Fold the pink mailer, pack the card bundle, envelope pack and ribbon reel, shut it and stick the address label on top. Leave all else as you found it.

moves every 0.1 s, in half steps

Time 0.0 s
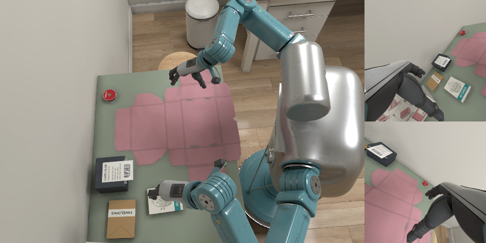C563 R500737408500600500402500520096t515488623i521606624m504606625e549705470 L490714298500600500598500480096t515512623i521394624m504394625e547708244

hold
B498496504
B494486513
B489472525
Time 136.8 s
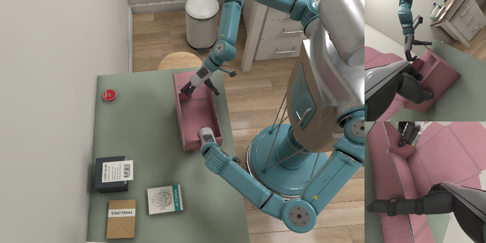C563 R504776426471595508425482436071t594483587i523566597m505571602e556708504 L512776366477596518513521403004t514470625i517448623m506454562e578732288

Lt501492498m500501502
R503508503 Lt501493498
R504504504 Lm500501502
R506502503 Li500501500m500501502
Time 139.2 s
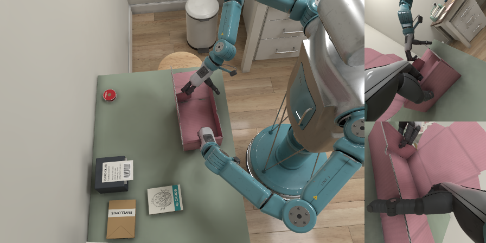C563 R505775426472596508425484436070t595483587i523566597m505569603e556707504 L512776366477596518513521403004t514470625i517446624m506455564e578732288

R494502500 L503508500484498498500
R494502500 L503512500
R494504500 L503514500496500498500
L503516500t500496499i500503500
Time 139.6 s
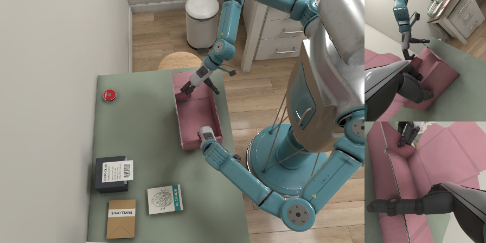C563 R504775426472596508425484436070t595483587i523566597m505569602e556707504 L512776366477596512514515402003t514469625i517446624m506455564e576731289

L503520500
R497504500
Lm500501503
Lt500495499
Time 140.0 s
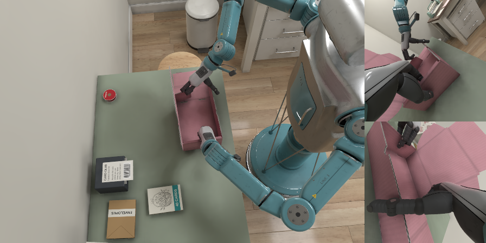C563 R504775426472596508425483436070t595483587i523566597m505569602e556707504 L512776366476596512514515402003t514469624i517447624m506455563e576731289

hold
hold
hold
hold
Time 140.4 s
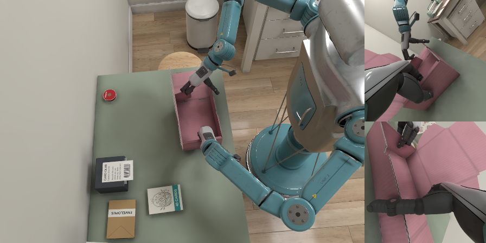C563 R504775426472596508425483436070t595483587i523566597m505569602e556707504 L512776366477596512514515402002t514468624i517447624m506455564e576731289

hold
L503518500501500499500t501493498i501506497
L503518497506500500500t502483495i503515493
L503518497508500500500t504471488i505524486
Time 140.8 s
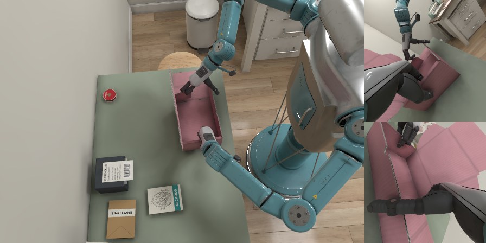C563 R504775426472596508425483436070t595483587i523566597m505569602e556707504 L512776366476596514514518403002t514468624i517448624m506455564e577731288

L503520497507500499500t504468486i505526484m500500501
L503524497t504467486i505526484m500500499
L503526497497502497500
L503528497493502498500t506466485i505524486
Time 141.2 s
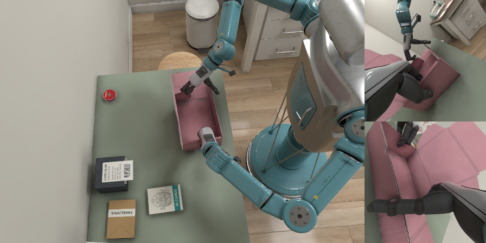C563 R504775426472596508425483436070t595483587i523566597m505569602e556707504 L512776366475596516514519403001t514467624i517449623m506453563e578732288

L503532500492500497500t505466485
L503534500493500496500
L504536499494502497500
L504538499
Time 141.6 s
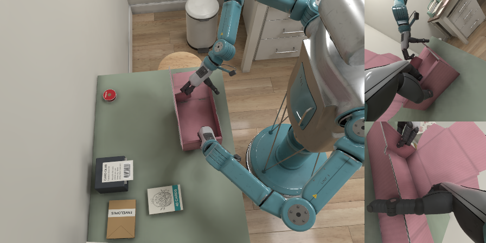C563 R504775426472596508425483436070t595483587i523566597m505569602e556707504 L512777366475596511514515402001t514467624i517449623m506454562e577731289

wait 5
Lt504472489i504519490
Lt504476491i503516492
L503540497t503478493i502513494
L504542499t503480494i502511495
L503546500t503482494i502510496
L503548500t503483494i502509496e501510504
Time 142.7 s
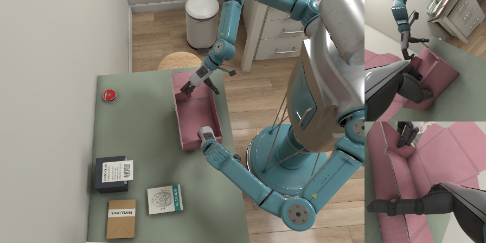C563 R504775426472596508425484436070t595483587i523566597m505569602e556707504 L512777366475596511514515402002t514468624i517449623m506454561e576731289

L504550499t503483495
L504552499i501507497
Lt503483495
hold
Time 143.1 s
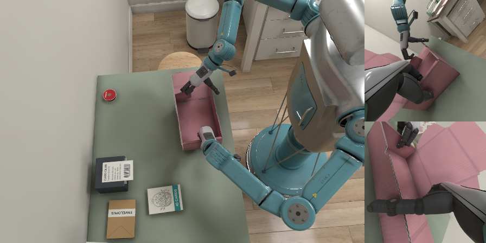C563 R504775426472596508425484436070t594483587i523566597m505569602e556707503 L511777366475596511514515402003t514470624i517450623m506454561e576730289

Li501506498
hold
L504550496t503483496i501505498
Lt502483496
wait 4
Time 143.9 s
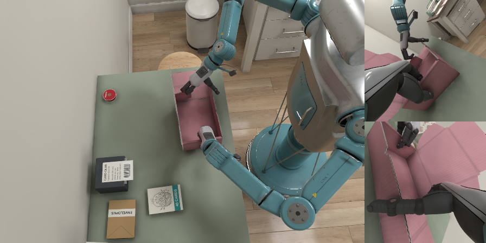C563 R504775426472596508425484436070t594483587i523566597m505569602e556707503 L511777366474596511514515402003t514470625i518450623m506454560e576731289

L504534496506502495500t501491498i500503499m500500501
L504518499513502496500t500500499i500501500
L504512499511500498500t500501500i500499500
L503504497t501501500i500498500
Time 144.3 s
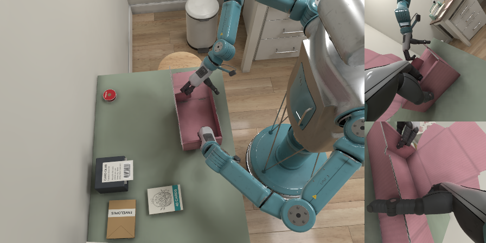C563 R504775426472596508425484436070t594483587i523566597m505568602e556707504 L512777367476596517514520403006t513473625i517449623m506453561e577732288

L503494494t501501500i500497500
L503488494t501502500i500496500
L500488497t501506499i499486501m500500502
L499496499t501510499i498476501m500501504
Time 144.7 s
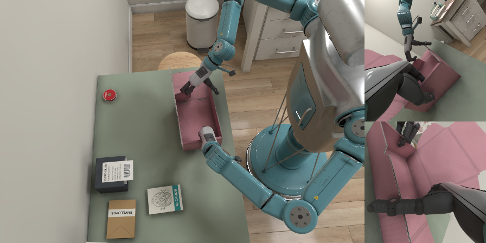C563 R504775426472596508425484436070t594483587i523566597m505569602e556707504 L512775366476596517514521403014t514476624i517440624m506454562e578731287

Lt501508500i498480502m500502506
Li499489501m500502508
Lm500500506
Lm500500506
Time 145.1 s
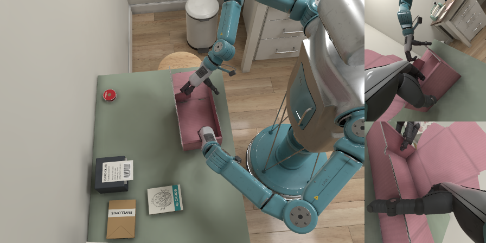C563 R504775426472596508425484436070t594483587i523566597m505569602e556707504 L512775366476596517514521403027t515483625i515425625m506456571e578731287

L501502499
L503502500m500501503
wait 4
Lm500500501
hold
hold
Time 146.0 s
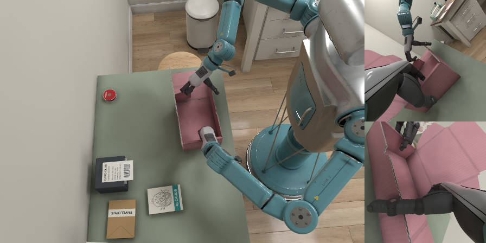C563 R504775426472596508425484436070t594483587i523566597m505569602e556707504 L513775366476596517514521403027t515483625i515425625m506457574e578731287

R500504500 L500478500
R501502501 L500454497
R504492502 L499440499
R506480500 L500442500
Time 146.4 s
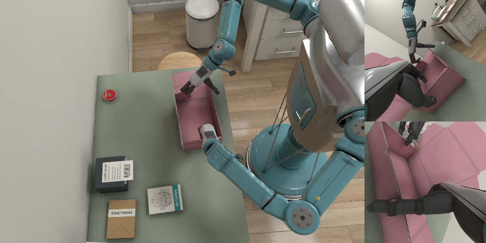C563 R504774426473596508425484436070t594483587i523566597m505569603e556707504 L513767365476596517514521403027t515483625i515425625m506457575e578728286

R508460500 L500462500
R516446502e510464510
R523442504e512460510
R525448504
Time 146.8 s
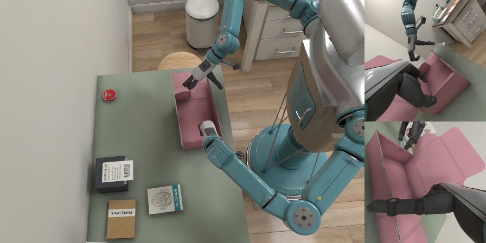C563 R507764426472596508425484436070t594483587i523566597m505569603e558700506 L513762365476596517514521403027t515483625i515425625m506457575e577726286

R516468502
R506490500
hold
hold
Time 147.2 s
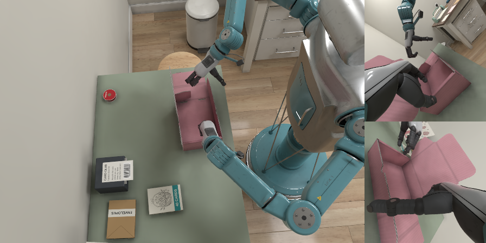C563 R510760427473596508425484436070t594483587i523566597m505569603e559698507 L513762365476596517514521403027t515483625i515425625m506457575e577726286

hold
hold
L500500500
R501500499
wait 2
R500500500 L500500500
hold
Rt498500502i500501503
Rt486498513i499506516m500494496
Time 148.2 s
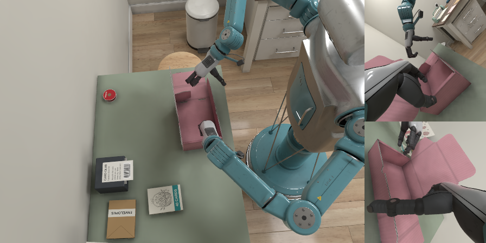C563 R510760427473596508425484436070t593483588i523567599m505569603e559698507 L513762365476596517514521403027t515483625i515425625m506457575e577726286

Rt458498528i496521527m500485489
Rt438502531i495534523m501478479
Rt441507522i494531510m502481477
hold
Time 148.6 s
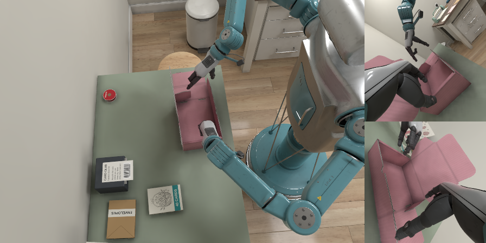C563 R510760427473596508425484436075t530484621i517602625m506546580e559698507 L513762365476596517514521403027t515483625i515425625m506457575e577726286

Ri497506499m500496492
Rt490502501m500498496
Rm500499498
hold
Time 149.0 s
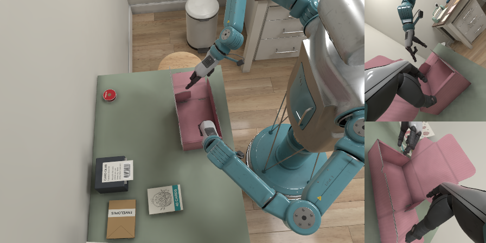C563 R510760427473596508425484436071t516487623i515604624m506543574e559698507 L513762365476596517514521403027t515483625i515425625m506457575e577726286

hold
R518500513486496502500t499504501i500496501 L482498531489500494500t500503500i500497500
R535502525474490505500t499509502i500490501 L467500561478500488500t500508500i500491500e428474570
R540508534469488505500t499511501i500488500 L462512574474500486500t500514500i500486500e424472585
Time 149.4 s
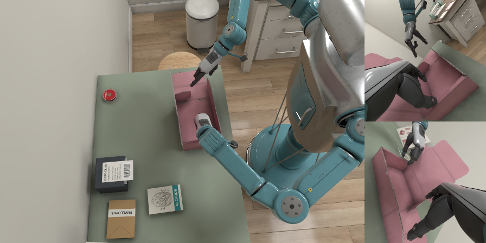C563 R514760430471595495428475435061t515493624i515596626m506543574e565701514 L508762373482598507514510402034t515487625i515419625m506457575e570724293

R540516528470488506500t500512500i500492499 L467528561476500489500t500513500i499486500
R531534518479492504500t500510496i500492491 L478550535486500494500i500491500
R519552512487496501500t500510491i500489484 L491568514494500500500
R508564506494498500500t501513483i501489483 L497580503
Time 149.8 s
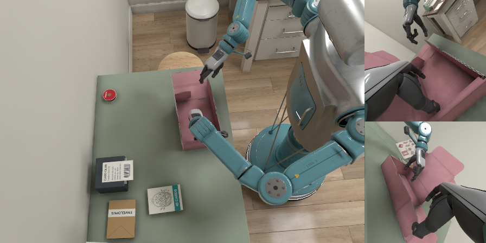C563 R520768433469593480432464436040t515508619i515581614m506543574e576711523 L504774380486599498514500401051t515498625i515408625m506457575e562725305

R503564503t501510485i501490489 L500576500
R500540500t501510490i501497496 L500558500500500500500
Rt500504496i501497499 L500538500
Rt500504499 L500526500
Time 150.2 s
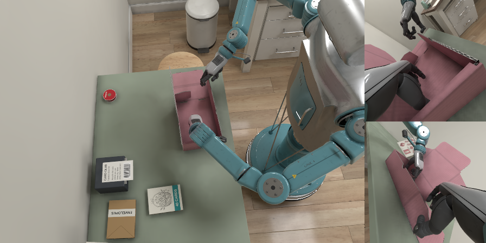C563 R520775433469593480432464436026t517518607i517575607m506543574e576716523 L504784380485599498514501401052t515500624i515408625m506457575e563731307

Rt499501500i500496500m500500499 L501530499i500501500
Rt500501500i500499500m500501500 L502532496t501495500i500505500m500500498
Rt500502500i500498500m500500499 Lt501489501i500509501m500500497
Rt501501500i500501501m500500501 Lt501490501i500507501
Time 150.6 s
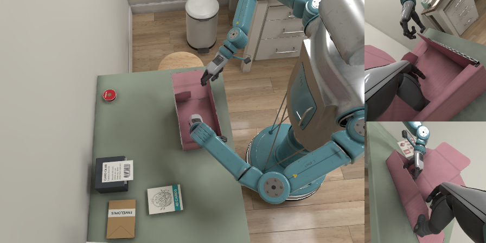C563 R520775433469593480432464436024t516520607i517573607m506544574e576716523 L504784380485599499514501401053t514501624i515410625m506456573e563731307

Ri500501500 Lt501491501i501505501m500500497
Lt501493501i501503501m500500497
Lm500500497
R494502500 Li501503500m500500497
Lt501490501i501506500
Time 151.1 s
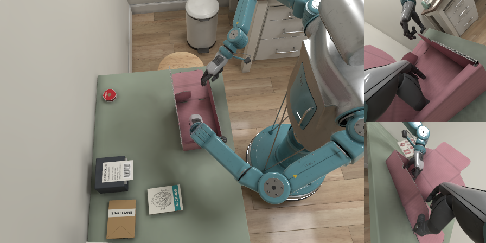C563 R520775433469593480432464436023t517520607i517574607m506543575e576716523 L504784380485599499514501401053t514501624i515409626m506456569e563731307

R494502500 Lt501486501i501510500m500500497
Lt502487501i501509501m500500497
Lt502490501i501506501m500500497
Lt502492501i501504501m500499498
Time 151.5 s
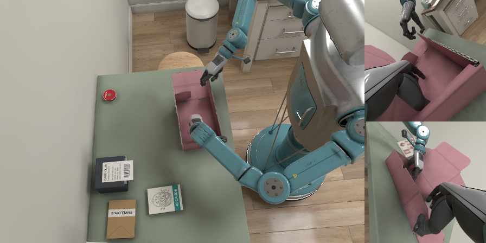C563 R520775433469593480432464436023t517520607i517574607m506543575e576716523 L504784380485599499514501401053t514501624i515409625m506456566e563731307

L500532494t501494500i501503500m500499501
Lm500500502
Lt501492501
Lt501493501m500500502
Lt501494501i500502501m500500502
Lt501495501i500501501m500500503
hold
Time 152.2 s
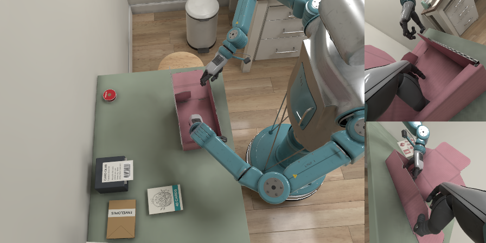C563 R520775433469593480432464436023t517520607i517574607m506543575e576716523 L504784380485599499514501401053t514501624i515409625m506456568e563731307

R492502500 Lt501496501m500500503
R486500500
R473502498503500497500e481486488 Lt501493501i501503500m500500501
R458504493506500492500e463474475 Lt501490501i501505500m500500498
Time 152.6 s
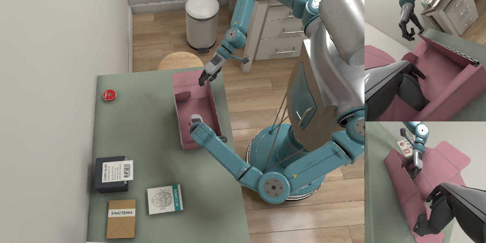C563 R518775433469593480432464436023t517520607i517574607m506543575e574715522 L504784380485599499514501401053t514501624i514410626m506456571e563731307

R448504486510500488500 Lt501489501i501507501m500500497
R450508479512500486500 Lt501490501i501506501m500500497
R454510469513500488500t499500499 Lt501492501i501504501m500500497
R462514462513500488500
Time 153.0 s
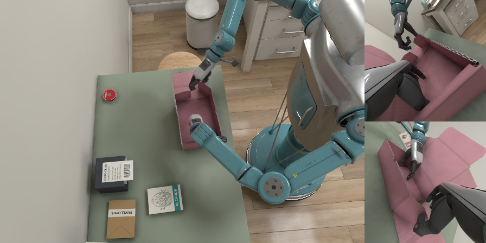C563 R509776430477597487429475434024t517520607i517574607m506543575e563708512 L504784380485599499514501401053t514501624i515410626m506456568e563731307

R470520457512500486500 Lt502490501i501505501
R478524453512500486500 Lt501490501i501506501m500500499
R488526449510494485500e454476428 Lt501489501m500499498
R499528449505486479500t501500501e461470429 Lt501487501i501509500
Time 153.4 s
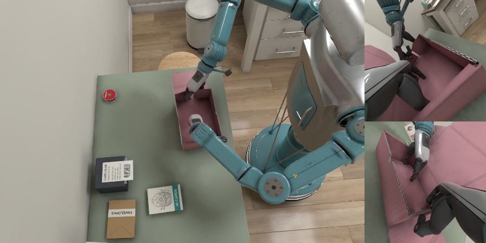C563 R505780420487599496428488431024t516520606i517574607m506543575e552703497 L504784380485599499514501401053t514501624i515410626m506456566e563731307

R507524455501478480500e474476445 Lt501484501i501511500m500499498
R511518465496474487500e486490467 Li501512500m500500498
R514512474495472491500e492502483 Lt501485501i501511501
R514512476495472491500e495514491 Lt501487501i501508501
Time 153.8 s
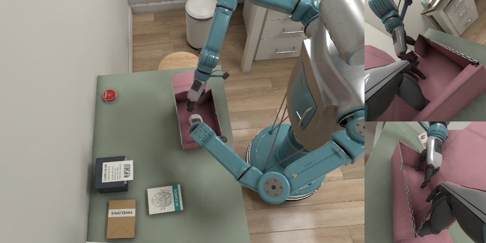C563 R508784411500600495442496418024t516520607i517574607m506543575e548700489 L504784381485599499515501401052t514500624i514411626m506455563e563731308

R514512476496472493500e496528496 Lt502491500i501505500
R513508482496472496500e501538507 Lt502494500i501502500m500500501
R515506489496472496500e503540509 Lt502497500i501500500m500500502
R515506489497472494500 Li501499500m500501504
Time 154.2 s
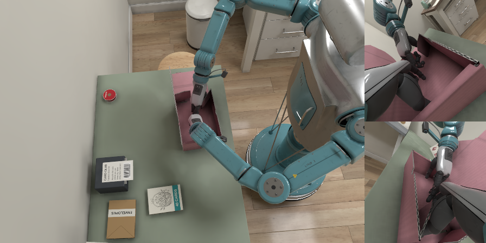C563 R512786407506600493460496408023t516520607i517573607m506543575e548707489 L504784380485599499514501401047t513496624i515412625m506455564e563731307

R515506486499472496500 Lt502500500i501498500m500501504
R515506486499470496500 Lm500501504
R515506489499470496500 Lm500500504
R517504492499468499500 Lt502501501i500497500
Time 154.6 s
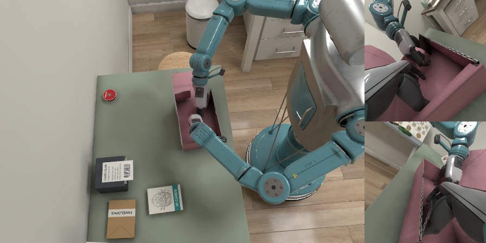C563 R516786405510599493481495402024t517520607i517574607m506543575e548715488 L504784380485599499514501401047t513496624i515412625m506456569e563731307

R520502492500466500500 Lm500500503
R520504492500466500500t501500499
R514504495500472500500 Lm500500502
Rt500500499
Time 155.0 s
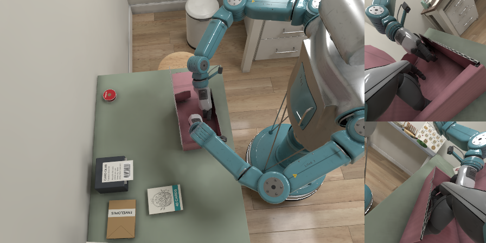C563 R520787404511599496505495400024t517520606i517574607m506543575e548719486 L504784380485599498514501401047t513496624i514412625m506456572e563731308

R493502501500506500500t501500500
R481500504501524501500t500500501e501480510 Lt502502500
R473498506501534501500t500500501e501472513
R470498509501538501500t501500500e501470513 Lm500500501
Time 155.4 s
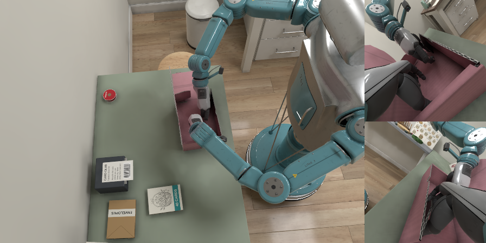C563 R517786404510599495491496400024t517520606i517574607m506543575e548716487 L504784380485599498514501401047t513496624i514413625m506456572e563731308

R471498510501538501500t500500499
R473498509500538503500 Li501496500
R473498506501538504500t501500500
R471498508501536504500
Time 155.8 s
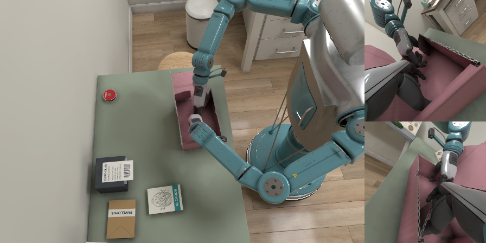C563 R512786406506600493464496407023t517520606i517573607m506543575e548709489 L504784380485599498515501401047t514496624i514411625m506456573e563731308

R464488512501536504500t502500500
R463476516504536504500e499448490
R467470523508534506500t499500500e505466506 Le504508499
R467468529507534507500e509490519
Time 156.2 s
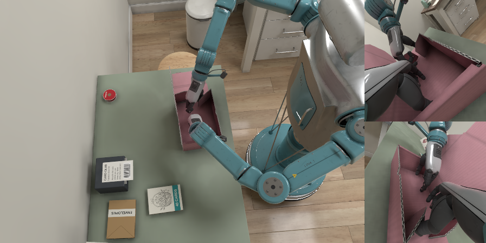C563 R505781410500600495442496419024t518520606i517574607m506543575e548699488 L504784380485599498515500401047t514496624i514411625m506456573e562730308

R472470520504520507500e508496517
R489478505501492507500
R500484497500470506500
R503488494500464506500
